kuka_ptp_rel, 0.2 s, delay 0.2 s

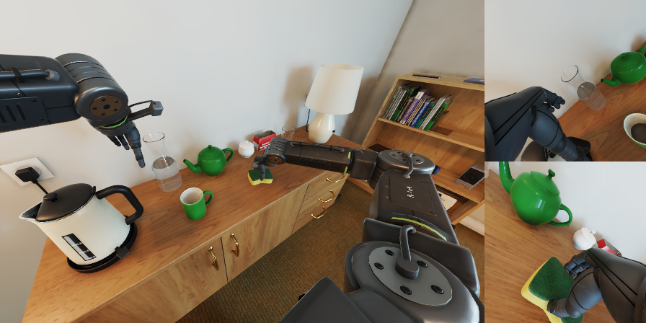R joints 70 77 -79 107 54 -58 55, 525 -400 812, 0 1 -100, 97 -26 -1, 42, tips 14 9 105, 18 64 105, 4 63 106, -11 64 102, -23 59 92. L joints 129 12 -112 87 93 -69 74, 558 -18 1044, 0 0 -100, -100 0 0, 81, tips 13 10 103, 18 -89 104, 3 -90 105, -11 -90 102, -24 -88 86. Torso joints 598. Camera 125 -50 1282, 66 -44 -61, -55 -84 0

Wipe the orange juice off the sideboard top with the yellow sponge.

R: GRIP(28.0)
